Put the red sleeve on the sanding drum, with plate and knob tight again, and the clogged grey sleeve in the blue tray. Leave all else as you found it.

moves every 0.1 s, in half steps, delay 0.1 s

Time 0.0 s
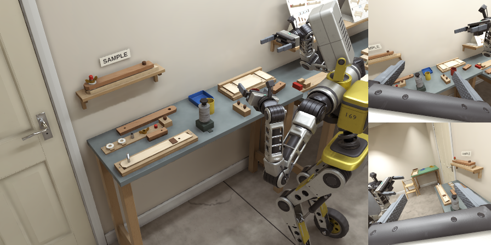C536 R584686654412507453453504588110e655741716 L555698583477507597591537519110e573766525

hold
R500496500 L500496500
R500484500e500484500 L500484500e500484500
R500466500e500468500 L500468500e500468500
R500454500e498456500 L500454500e498454498
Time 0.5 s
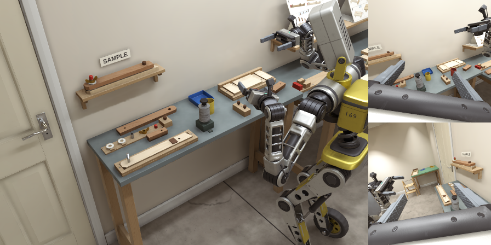C536 R584684654412507453453504588110e654739716 L555695583477507597591537519110e573764525

R500450500e496450501 L500450500e495450495
R500456500e498456500 L500456500e497456496
R500462500e500462500 L500462500e500462500
R500464500e502464500 L500464500e502464502
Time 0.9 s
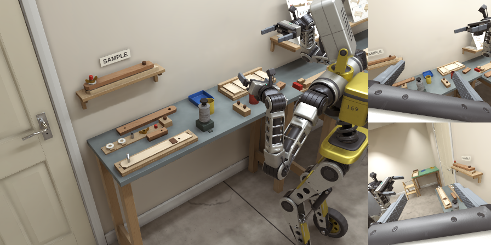C536 R584673654412507453453504588110e654729716 L555685583477507597591537519110e572754524

R500460500e500460500 L500460500e500462502
R500460500e500460500 L500460500e500460502
R500462500e502462500 L500462500e502462502
R500470500e506470499 L500472500e507470505
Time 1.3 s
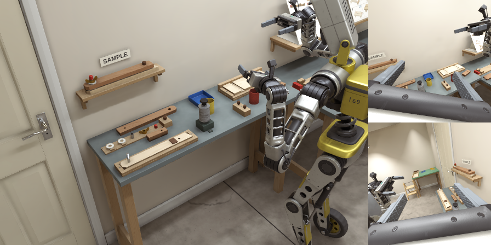C536 R584664654412507453453504588110e654720716 L555676583477507597591537519110e572745524

R500484500e506484499 L500484500e507484505
hold
L500500500
R500500500
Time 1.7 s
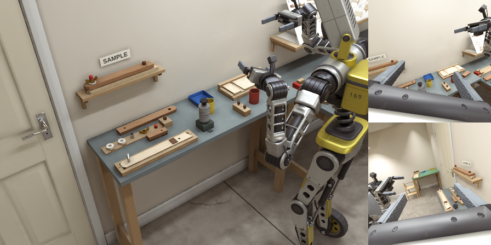C536 R584662654412507453453504588110e655716716 L555673583477507597591537519110e574741525

hold
hold
B500500503
B500500509
B500500517
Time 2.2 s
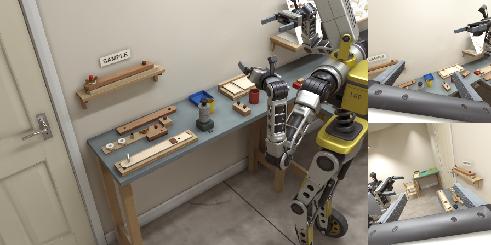C536 R584662653412507452452504588110e654716716 L555673583477507597591537519110e574741525

B500500526
B500500534
R500500498 L500500498 B500500541
B500500548
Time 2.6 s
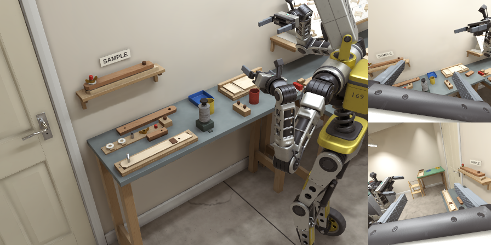C536 R580662646417507445445504583110e646716715 L557673573468507595589537527110e580741518

B500500555
B500500561
R500498498 B500500566
B500500571
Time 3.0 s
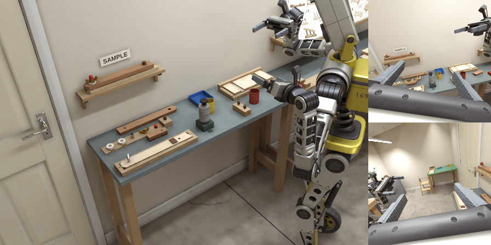C536 R573662632428507431431504572110e627716711 L564673556452507588583537542110e595741506

B500500575
L502500500 B500500577
R500500500 B500500579
B500500581
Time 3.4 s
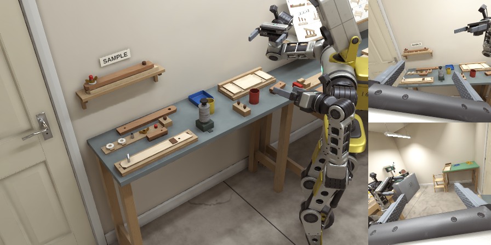C536 R569661610446507416416504555110e603716701 L577673535433507574571537560110e618741494

B500500581
B500500580
B500500579
B500500577
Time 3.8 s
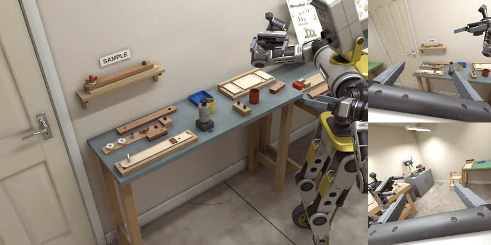C536 R569662588468507405405504532110e580716684 L597673516417507555554537576110e646741487

B500500574
B500500571
B500500566
B500500560
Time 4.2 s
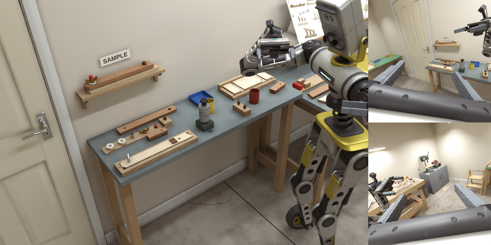C536 R575662567490507401401504510110e564716663 L617673504407507535535537586110e673741487

B500500554
B500500548
B500500541
R498500502 L498500500 B500500533
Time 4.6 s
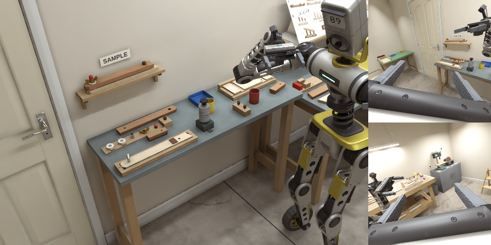C536 R582662554506507400400504494110e554716646 L634673499402507520521537590110e692741491

B500500526
B500500518
L498500500 B500500509
B501500500
